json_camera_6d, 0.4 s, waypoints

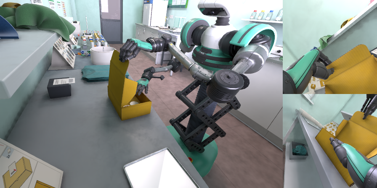R -7 27 874, -26 97 0, -26 -6 -96, 30, tips 56 104 75, 28 145 96, 4 153 103, -18 145 98, -40 123 85. L -85 -158 632, -67 74 8, 60 47 65, 0, tips 15 -37 124, 20 -50 125, 5 -50 125, -13 -51 122, -29 -56 110. Base. Camera 1244, 7 -86 -50
{"right": {"position": [-0.007, 0.027, 0.874], "rotation": [0.932, 0.247, -0.264, -0.256, -0.064, -0.965], "gripper": 0.030, "thumb": [0.056, 0.104, 0.075], "index": [0.028, 0.145, 0.096], "middle": [0.004, 0.153, 0.103], "ring": [-0.018, 0.145, 0.098], "little": [-0.040, 0.123, 0.085]}, "left": {"position": [-0.085, -0.158, 0.632], "rotation": [-0.440, -0.479, 0.760, 0.599, 0.474, 0.645], "gripper": 0.000, "thumb": [0.015, -0.037, 0.124], "index": [0.020, -0.050, 0.125], "middle": [0.005, -0.050, 0.125], "ring": [-0.013, -0.051, 0.122], "little": [-0.029, -0.056, 0.110]}, "base": [0.000, 0.000, 0.000]}

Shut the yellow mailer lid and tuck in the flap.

{"right": {"position": [-0.006, 0.038, 0.879], "rotation": [0.940, 0.229, -0.254, -0.250, -0.044, -0.967], "gripper": 0.028, "thumb": [0.056, 0.104, 0.075], "index": [0.032, 0.143, 0.097], "middle": [0.005, 0.153, 0.101], "ring": [-0.018, 0.145, 0.097], "little": [-0.039, 0.123, 0.085]}, "left": {"position": [-0.082, -0.136, 0.647], "rotation": [-0.448, -0.478, 0.756, 0.364, 0.675, 0.643], "gripper": 0.000, "thumb": [0.017, -0.056, 0.116], "index": [0.020, -0.041, 0.121], "middle": [0.004, -0.047, 0.122], "ring": [-0.012, -0.045, 0.120], "little": [-0.028, -0.053, 0.108]}, "base": [0.000, 0.000, 0.000]}
